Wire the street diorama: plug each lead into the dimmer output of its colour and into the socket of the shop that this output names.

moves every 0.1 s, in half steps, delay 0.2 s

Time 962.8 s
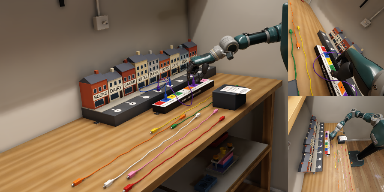C518 R547603620462592507408463489012t515528624i515567625m507543574r490540566l478539560e670554629

B500556500
B500547499
B500533500
B500516500
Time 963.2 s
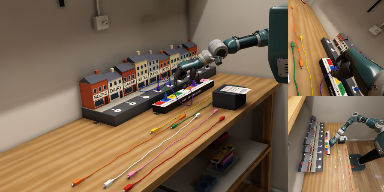C518 R531603600463593508407464489012t515528624i515567625m507543574r490540566l478539560e655554610

hold
hold
hold
hold
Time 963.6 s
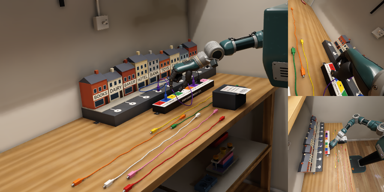C518 R528603595463592508407464489012t515528624i515567625m507543574r490540566l478539560e649554603

R497498490500500500500
R497498493
hold
hold
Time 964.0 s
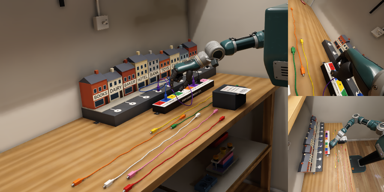C518 R528603596463592507408463489012t515528624i515567625m507543574r490540566l478539560e649554603

hold
R497500493493504500500
R494502488484508498500
R490506480475514497500
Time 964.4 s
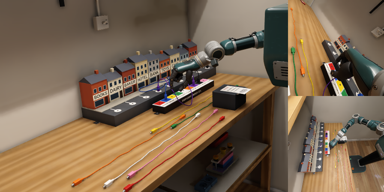C518 R528603596463592507408463490012t515528624i515567625m507543574r490540566l478539560e649554603

R487508471471518496500
R485512459468520497500
R482516450468520497500
R478520442467520498500
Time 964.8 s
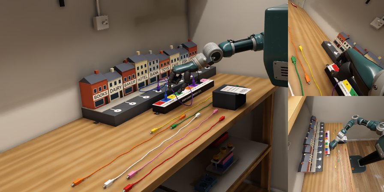C518 R526604591464593494407465506012t515528624i515567625m507543574r490540566l478539560e647557603

R475522435465520497500
R476524431466520495500
R476526428468520497500
R476528428467520498500
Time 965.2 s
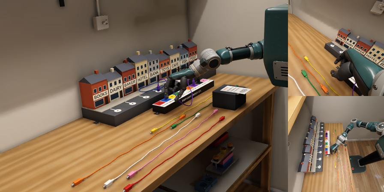C518 R521609578464590476408471528012t515528624i515567625m507543574r490540566l478539560e643566600

R475530432465520497500
R476530438466520495500
R478530445468520497500e479550465
R484530454468520497500
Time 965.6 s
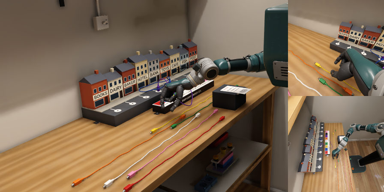C518 R515615564462583460413482547012t515528624i515567625m507543574r490540566l478539560e637579593

R486528465470518498500
R490522476477514498500
R495514486484510498500
R497506493491506499500
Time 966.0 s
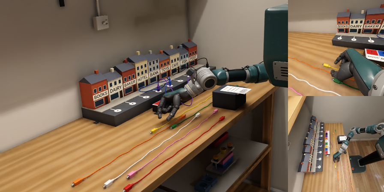C518 R512620555457573447420496560012t515528624i515567625m507543574r490540566l478539560e634589586

R500502497
hold
hold
hold
hold
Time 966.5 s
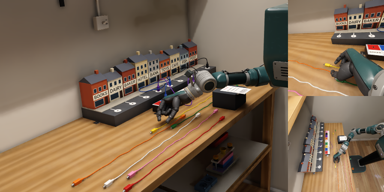C518 R511622554455571445422500563012t515528624i515567625m507543574r490540566l478539560e633592584

hold
hold
R501500498
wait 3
R484504491502496501500
R469508485502492501500
R462510480500490500500
R467514481500492500500
R477516484
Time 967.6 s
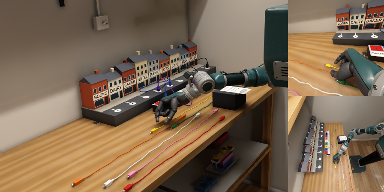C518 R508623553457571444421499561012t515528624i515567625m507543574r490540566l478539560e630592583

R485518487500498500500
R491518489
R493518490
hold
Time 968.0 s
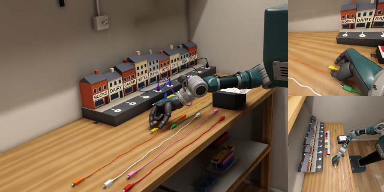C518 R503626550459571442418500558012t515528624i515567625m507543574r490540566l478539560e625593582

R499504494
Rt499499500
hold
hold
Rt499504500i500495500
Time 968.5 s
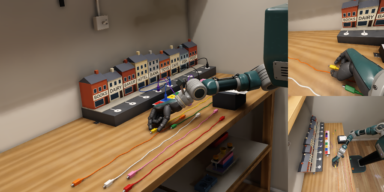C518 R502628549459570442418500558012t516528624i515567625m507543574r490540566l478539560e623594581

hold
R500500497i500495500
Rt499505500i500495500
R501502498t499505500i501495500
Rt499505500i501495500
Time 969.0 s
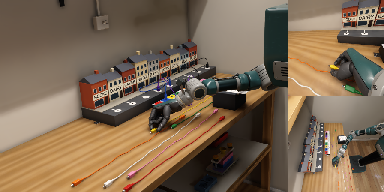C518 R502628548459570442418500557007t516530625i515561625m507543574r490540566l478539560e623594581

Rt499506500i501495500
Ri500499500
Rt500514496i502487496m500500499r500500499l500500499
Rt501527489i504475489m500500497r500500497l500500497
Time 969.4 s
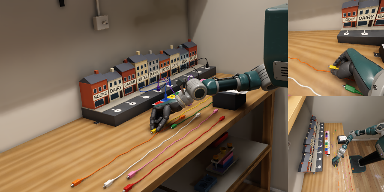C518 R502628548459570442418500557003t516533626i516557626m507543574r490540566l478539560e623594581

Rt502535484i506468483l501500497
Rm500500497r500500497
Rm500500497r500500497l501501498
Rm500500497l501501498
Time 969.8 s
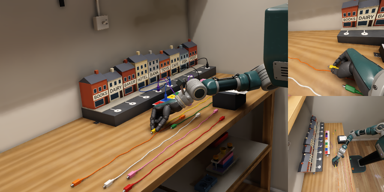C518 R502628548459570442418500557000t517535625i517556626m507544571r490540563l479539557e623594581

Rm500500497r500500497l500500498
Rm500500497r500500497l500500498
hold
Rm500500497r500501498l500501498
hold
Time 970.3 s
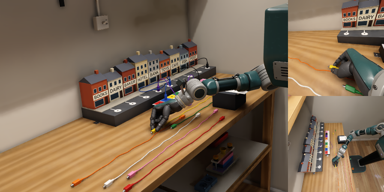C518 R502628548459570442418500558000t517535625i516556626m507544566r490540559l479540553e623594581

R502498497503500500500
R510484490507498497500m500501498r499501498l500501499
R521470481511496495500
R539464464520494492500e510492510
R555470448529492491500r500502499l500500499e510494507
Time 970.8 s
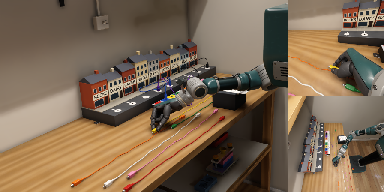C518 R503627547460573444418499557000t515535625i516556626m507544563r490541557l478541552e624594581

R553472447535490489500
R542474456537490487500
R525470466537488487500
R513472475537488487500
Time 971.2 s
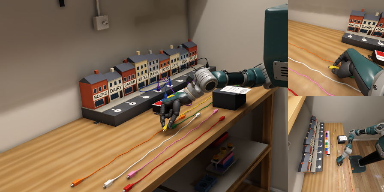C518 R514621539469585458414494551000t514536625i516556626m507545563r490543556l478542551e625593582

R501472486537488487500
R491474496537490487500
R480474503537490487500
R470474510537490487500
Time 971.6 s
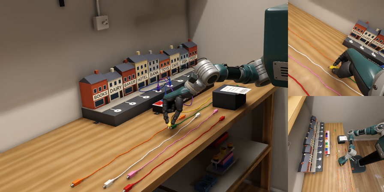C518 R516615536480596480410490542000t514536625i516556626m507545563r490543556l478542551e617590583

R459476519537490487500
R451478524537488487500e431454499
R442480532537488487500e434450499
R437482539537490490500e438452494
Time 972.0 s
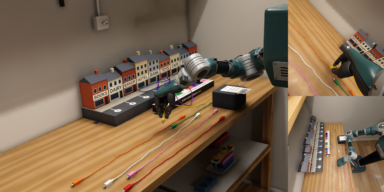C518 R509610540490599504406489533000t514536625i516556626m507545563r490543556l478542551e603583583

R431486544537490490500e439454488
R425488549535490489500e440454484
R420492553537490487500e441454479
R416498558535490489500t506533485e443458473
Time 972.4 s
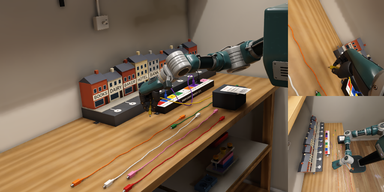C518 R496607550497595530403490522000t514536625i516556626m507545563r490543556l478542551e589573582

R414502561537490490500e445462467
R413506563537490490500e448466460
R417510561534490490500e446472451
R423512558530490492500
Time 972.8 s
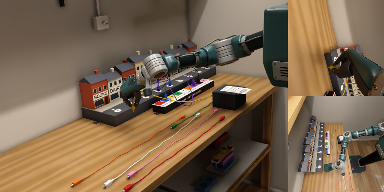C518 R479606564503585553401495514000t514536625i516556626m507545563r490543556l478542551e577564576

R439510547524492495500
R458508531517494497500
R479504515508496499500
R495502504
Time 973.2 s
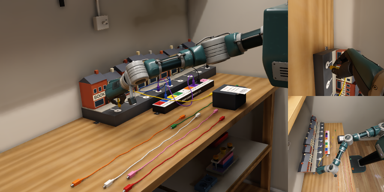C518 R465608576505573569400500508000t514536625i516556626m507545563r490543556l478542551e567559566

hold
hold
hold
R501500498
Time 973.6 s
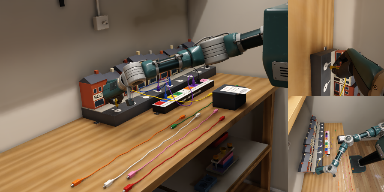C518 R463608578504571570400500506000t514536625i516556626m507545563r490543556l478542551e565559563

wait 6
R504498498
hold
hold
Rt507533485i506469484
R501500498
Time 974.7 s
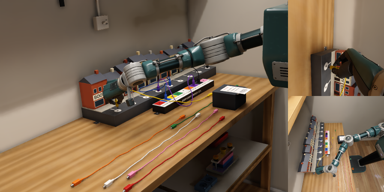C518 R463608577504571570400500506000t514536625i516556626m507545563r490543556l478542551e565559563

R504502498504500505500
R505506496505500511500
R507510497
R504514498
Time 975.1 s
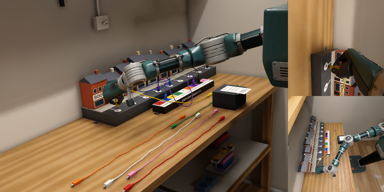C518 R463608578503571571400498506000t515536625i516556626m507545563r490543556l478542551e565559564

R504514498
R507512497
R507510500500500500500
hold
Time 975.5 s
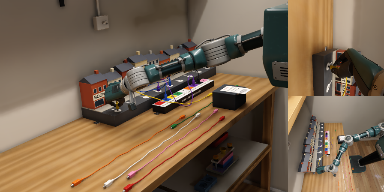C518 R464610577501570572400495506000t515536625i516556626m507545563r490543556l478542551e566561564

hold
Rt503532485i507468483
hold
hold
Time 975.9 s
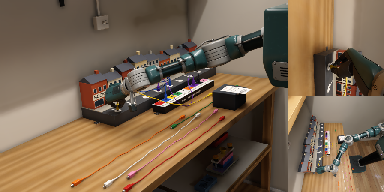C518 R464611577500570572400494506000t517536625i516556626m507545563r490543556l478542551e567562565

hold
hold
hold
R504506501500500493500
R507510500501500486500
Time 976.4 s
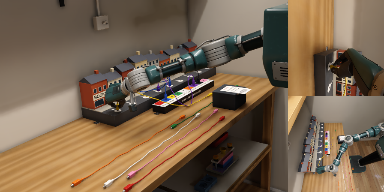C518 R464612577500570572400494506000t516536625i516557626m507545563r490543556l478542551e567562565

R509514501501502486500t502531485i507467483
R510514503
hold
hold
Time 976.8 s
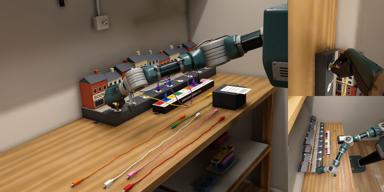C518 R464612577505569572400501506000t516537624i516557626m507545563r490543556l478542551e565561563

Rt502529487i507465482
hold
Rt502530485i507463480
R511514505497500498500t503532484i508462479
R514516505
R515520503503502500500t503532484i508462478
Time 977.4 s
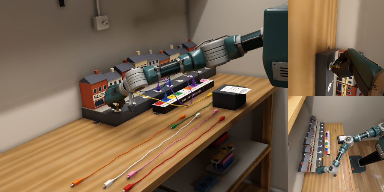C518 R464613577505569572400501506000t515538624i516558627m507545563r490543556l478542551e565562562

R513522502507502500500
R513518507492502497500
R511514513477502494500
R511512513486502495500t506530486
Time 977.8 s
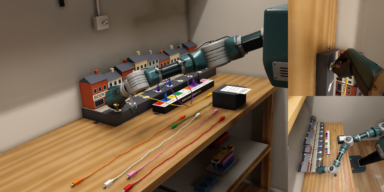C518 R464613577503567574400499505000t513539624i515559627m507545563r490543556l478542551e566562563

R511514505504502495500
R512516504
hold
hold
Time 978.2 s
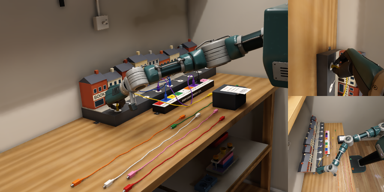C518 R464614577504571570400501505000t513539624i515559627m507545563r490543556l478542551e566562564

R512518504
R510520503t506528486
R510522503
R510520503500502497500
R510512503t507531484i508462479
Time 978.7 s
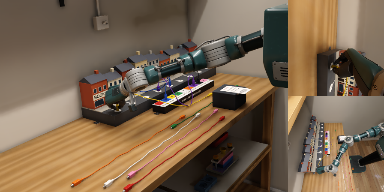C518 R464614577504571570400501505000t512540624i515560627m507545563r490543556l478542551e566562563

R508502503e497492500
R506498502
R504494501
R504494501
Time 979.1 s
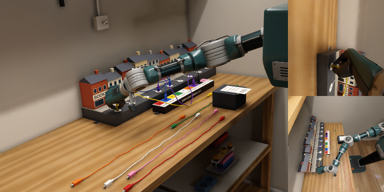C518 R464614577504571570400501505000t512539624i515560627m507545563r490543556l478542551e566562563

hold
hold
R503498500
R501502498t503524489i505470487
Rt501509497i501490497
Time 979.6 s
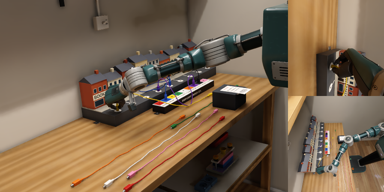C518 R464613577505571570400501506000t513539624i516559627m507545563r490543556l478542551e566561563

R503502500t501500500i500501500
Rt501499500i500501500
Rt501498500i500501500
Rt501498500i500501500
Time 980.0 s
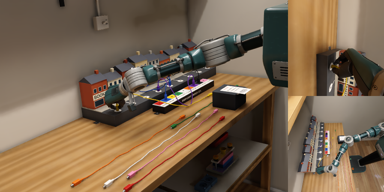C518 R464613577505571570400501506000t513538624i515561627m507545563r490543556l478542551e565561562

Rt500494500i499504499m500500502r500499501l500499501
Rt501490500i499508498r500499502
Ri499506498m500499507r500498506l500499504
Ri500503499m500499504r500499504l501499503
